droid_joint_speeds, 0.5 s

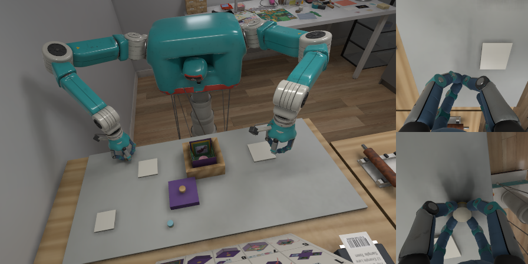R joints 96 71 -111 107 99 -58 -78, 441 -329 30, 0 1 -100, -59 80 1, 26, tips 0 -19 123, 20 0 123, 0 20 123, -20 0 123. L joints 94 48 -80 68 -79 90 -89, 577 237 161, 0 0 -100, -62 -79 0, 0, tips 0 5 123, 9 0 123, 0 -9 123, -46 0 123. Torso joints 402. Base. Camera 1021 13 729, -70 -4 -72, 4 100 -9

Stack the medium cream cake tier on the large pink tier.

[0.14, -0.03, 0.04, 0.02, 0.11, -0.12, -0.01, 0.91, 0.000, 0.000, 0.000, 0.000, 0.000, 0.000, 0.000, 0.000, 0.000, 0.000, 0.000, 0.000, 0.00, 0.00, 0.00, 0.00, 0.00, 0.00, -0.01, 1.00, 0.000, 0.000, 0.000, 0.000, 0.000, 0.000, 0.000, 0.000, 0.000, 0.000, 0.000, 0.000, 0.000, 0.000, 0.000, 0.000]
